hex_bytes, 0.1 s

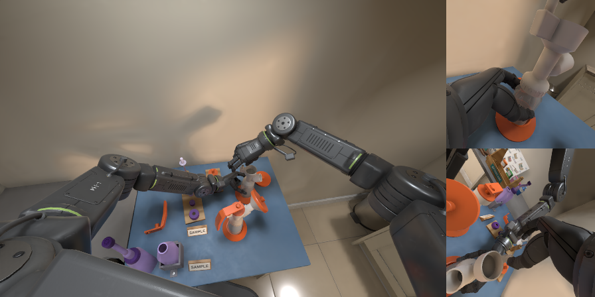R 61 505 357, -26 96 13, -88 -18 -44, 48, tips 13 9 105, 20 70 105, 6 71 105, -8 34 55, -17 33 49. L 98 665 367, 82 50 -28, -33 1 -95, 44, tips 13 -8 104, 21 -64 106, 6 -64 104, -8 -36 47, -18 -35 43. Base. Camera 726, 0 76 65, 100 0 0

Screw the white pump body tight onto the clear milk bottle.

8277CC7F980B7D172C553800800800800800800800800800800800800800800800800800800800800800A37800800800800800800800800800800800800800800800800800800
